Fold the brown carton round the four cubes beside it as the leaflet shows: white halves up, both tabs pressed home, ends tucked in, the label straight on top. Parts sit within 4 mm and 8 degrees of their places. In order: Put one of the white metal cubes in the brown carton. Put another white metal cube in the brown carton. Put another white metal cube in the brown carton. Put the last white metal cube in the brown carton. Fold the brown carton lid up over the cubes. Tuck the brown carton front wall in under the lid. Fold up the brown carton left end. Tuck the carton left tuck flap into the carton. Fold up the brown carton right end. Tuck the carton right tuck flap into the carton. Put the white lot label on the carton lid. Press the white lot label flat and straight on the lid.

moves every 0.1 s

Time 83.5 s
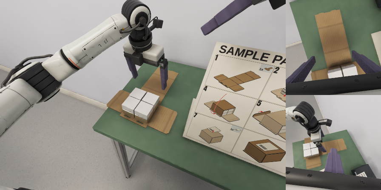C546 R541536345459577549577500564000e614503254 L508594360514598515584496446128e435556314 E514546

L525511517493492509500
L517508511495494506500
L509504507
L503502503500499500500
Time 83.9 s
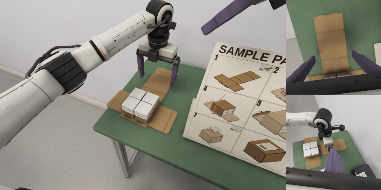C546 R541536345459577549577500564000e613503254 L514597364504600509588500453128e453549315 E514546

hold
hold
hold
L501504501499500500500
L501509502497500501500
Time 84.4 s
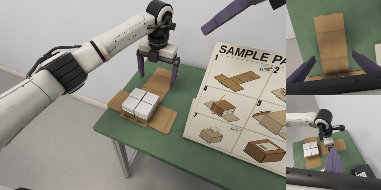C546 R541536345459577549577500564000e614503254 L514597365505600508588500453128e453549315 E514546

L502514502495500503500
L502518503495500503500
L501517502496500503500
L500514501497500502500
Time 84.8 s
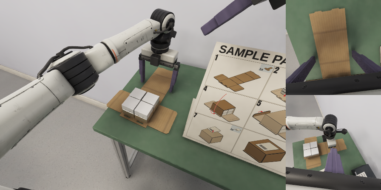C546 R541536345459577549577500564000e614503254 L515605365500600500588500453128e461548314 E514546

L501510501
L500506501
L500503500
hold
hold
